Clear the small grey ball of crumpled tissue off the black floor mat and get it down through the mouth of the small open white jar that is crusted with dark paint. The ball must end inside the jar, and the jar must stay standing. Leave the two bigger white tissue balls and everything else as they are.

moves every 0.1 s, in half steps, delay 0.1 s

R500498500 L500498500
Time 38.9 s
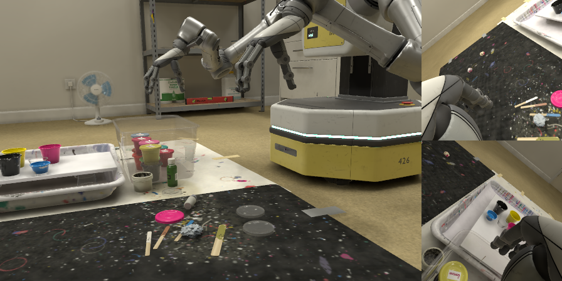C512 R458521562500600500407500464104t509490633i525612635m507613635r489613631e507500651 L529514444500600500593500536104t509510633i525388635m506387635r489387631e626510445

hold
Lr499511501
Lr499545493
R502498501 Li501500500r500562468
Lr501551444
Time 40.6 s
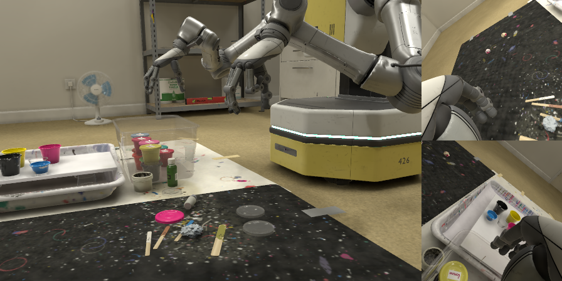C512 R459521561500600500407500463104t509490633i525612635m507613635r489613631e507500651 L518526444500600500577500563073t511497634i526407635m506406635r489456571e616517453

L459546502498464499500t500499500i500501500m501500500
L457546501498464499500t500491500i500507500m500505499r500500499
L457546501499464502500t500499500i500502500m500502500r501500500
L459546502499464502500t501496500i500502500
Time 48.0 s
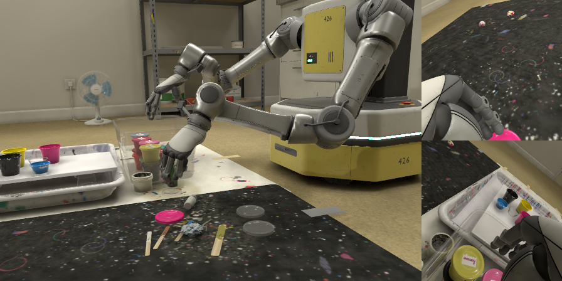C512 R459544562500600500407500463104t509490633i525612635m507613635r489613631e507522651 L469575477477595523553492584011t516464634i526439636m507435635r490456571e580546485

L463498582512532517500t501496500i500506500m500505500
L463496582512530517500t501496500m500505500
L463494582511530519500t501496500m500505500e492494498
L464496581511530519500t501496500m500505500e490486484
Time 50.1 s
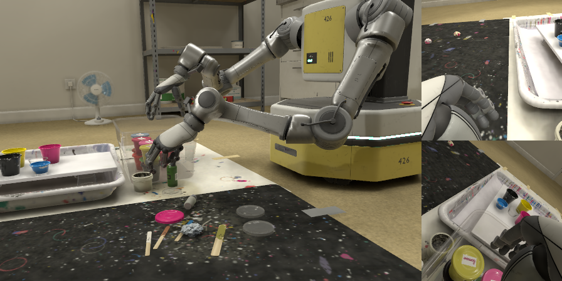C512 R459544562500600500407500463104t509490633i525612635m507613635r489613631e507522651 L462573498473590535572495569057t513486634i526413635m507413635r490456571e580546486

L538496432487472482500
L537496434488472483500
L536498437488472483500
L534500441487472480500
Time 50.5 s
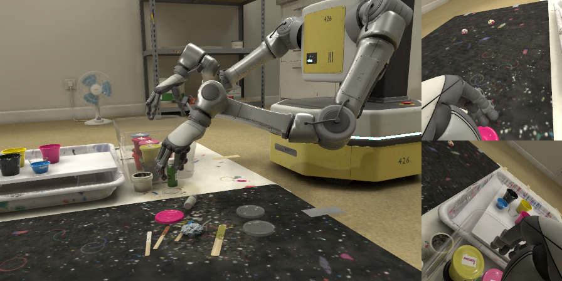C512 R459544562500600500407500463104t509490633i525612635m507613635r489613631e507522651 L470573483478595522556493583059t512487634i526412636m507412635r490456571e581546482

L532502440487472480500
L532506440488474483500e493488487
L538512432489476486500
L543516423489478486500
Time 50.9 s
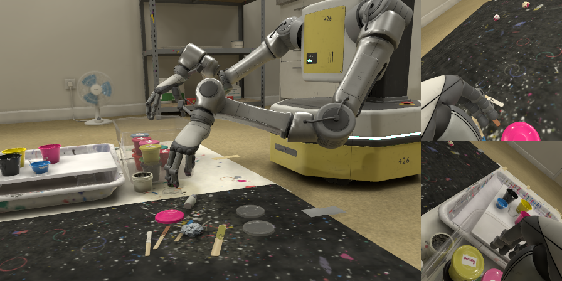C512 R459544562500600500407500463104t509490633i525612635m507613635r489613631e507522651 L478574468488599510536495593059t512487634i526412636m507412635r490456571e580543480

L542522425491480487500
L537522434493480487500
L529518447492482489500
L520512461493488492500
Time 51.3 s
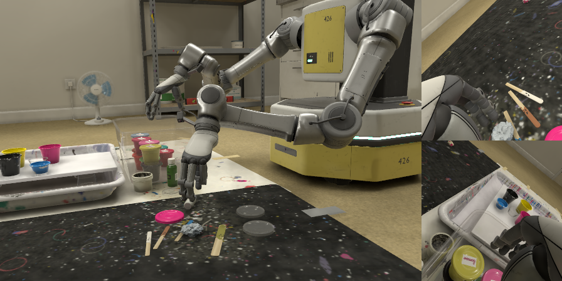C512 R459544562500600500407500463104t509490633i525612635m507613635r489613631e507522651 L486578454496600504522497597059t512487634i526412636m507412635r490456571e582543477

L512506479496494496500
L506502492
hold
hold
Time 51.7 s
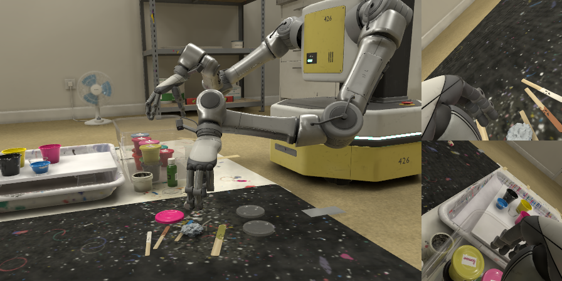C512 R459544562500600500407500463104t509490633i525612635m507613635r489613631e507522651 L489580449499600500517500599059t512487634i526412636m507412635r490456571e582543476

L487512491t500499500i500501500m500501500
L475530483e478486500
L471546481e474484503
L477554484500500500500
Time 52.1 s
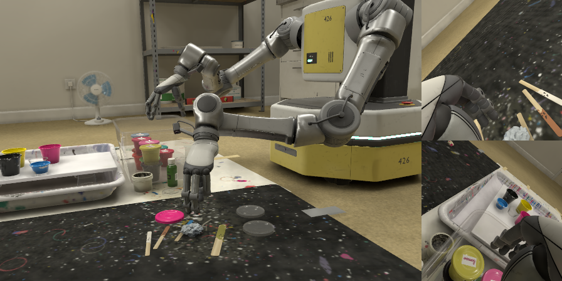C512 R459544562500600500407500463104t509490633i525612635m507613635r489613631e507522651 L486585446500600500517500599057t513486634i526413636m507413635r490456571e578540476

L486552493
L496544498
L500532500
L500522500
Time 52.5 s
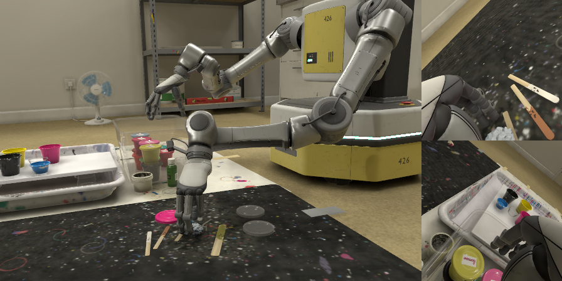C512 R459544562500600500407500463104t509490633i525612635m507613635r489613631e507522651 L484594445501600500517499599057t513486634i526413636m507413635r490456571e576540479

L500510500
hold
hold
Lt501497500i500504500m500503500
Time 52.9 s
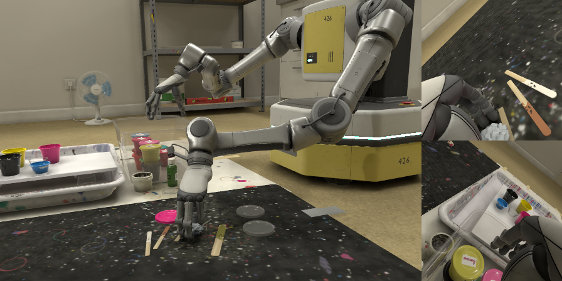C512 R459544562500600500407500463104t509490633i525612635m507613635r489613631e507522651 L483597445500600500517500599057t513486634i526413636m507413635r490456571e576541479

L502498501t501495500i500505500m500505500
Li500505500
Lt501496500i500505500m500505500
Lt501496500i500506500m500505500
L500500500t501496500i500506500m500505500
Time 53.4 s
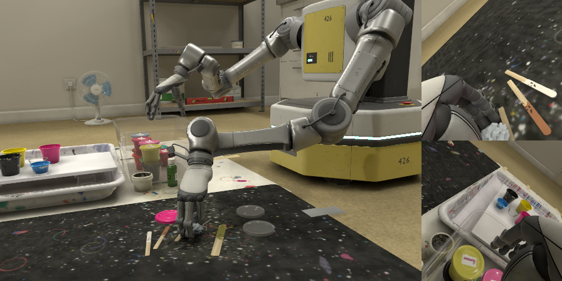C512 R459544562500600500407500463104t509490633i525612635m507613635r489613631e507522651 L484597445500600500517500599045t514480634i526419636m507419635r490456571e576541479

Lt501496500i500506500m500505500
Lt500501500i500506500m500499500
Li500507500m500499500
Li500507500
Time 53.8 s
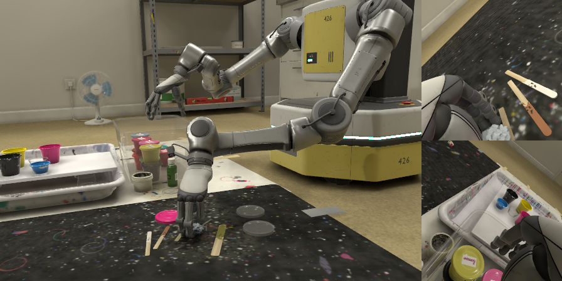C512 R459544562500600500407500463104t509490633i525612635m507613635r489613631e507522651 L484597445500600500517500599041t514480634i526424636m507421636r490456571e576541479

Li499508499
Li499509499
Lt500497500i499493499
L502498501t500501500i500484499m500497500
